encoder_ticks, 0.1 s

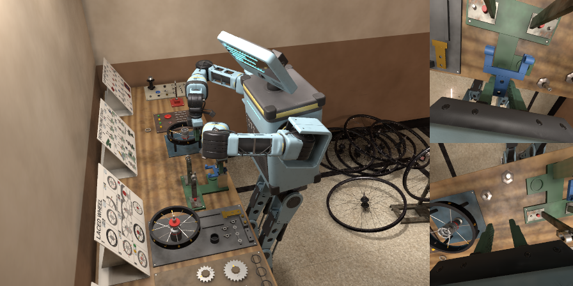R joints 100 59 -96 133 -93 86 -106, 318 -236 175, 2 0 -100, -1 100 0, 34. L joints 110 4 -114 120 -89 63 112, 249 -18 117, -2 -1 -100, -1 -100 1, 28. Torso joints 516. Base. Camera 572 1213 1166, -19 -79 -58, -97 24 -1
3183,2720,958,3567,987,3028,844,34,3301,2096,752,3412,1033,2767,3325,28,516,0,0,2048

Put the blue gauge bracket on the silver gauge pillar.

3183,2720,958,3566,987,3028,844,34,3296,2094,746,3410,1024,2765,3328,1,516,0,0,2048
